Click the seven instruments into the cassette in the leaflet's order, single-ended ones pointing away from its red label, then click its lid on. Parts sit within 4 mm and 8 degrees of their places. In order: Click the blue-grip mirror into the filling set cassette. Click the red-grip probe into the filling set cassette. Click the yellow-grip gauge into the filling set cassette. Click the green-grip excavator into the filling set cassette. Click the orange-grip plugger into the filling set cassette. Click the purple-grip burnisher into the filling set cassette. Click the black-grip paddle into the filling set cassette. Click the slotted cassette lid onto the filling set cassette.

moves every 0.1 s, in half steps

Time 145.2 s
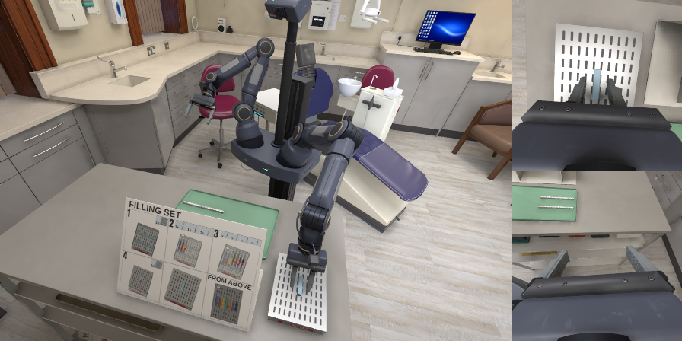C537 R433631531471564429404485525110e515555592 L545679344490592462403499523039e583592430

L501496502500500500512
L501476504
L500454506500500500522
L502428517e504456526
L504414534500500500524
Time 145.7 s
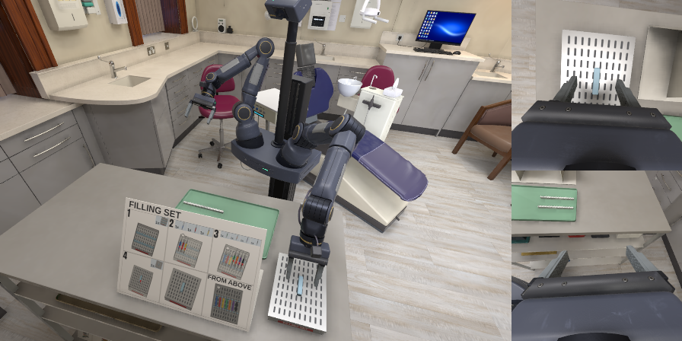C537 R433631531471564429405485525110e515555592 L546668346490592462403499523079e583587433

L507412553
L509418568500500500517
L512428575
L511436571502500500508
L510450558
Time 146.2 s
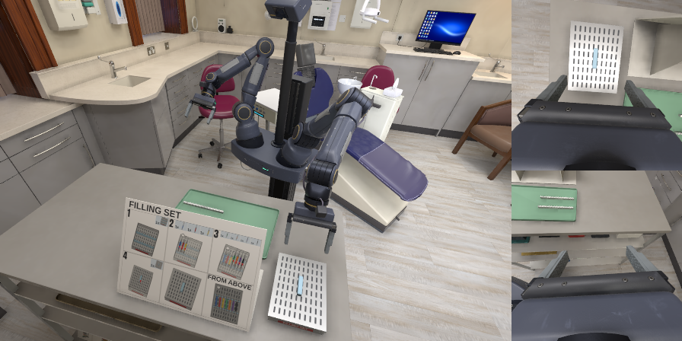C537 R433631531471564429404485525110e515555592 L548650362490592462403499523110e589570448

L506464543
L502480525
hold
hold
hold
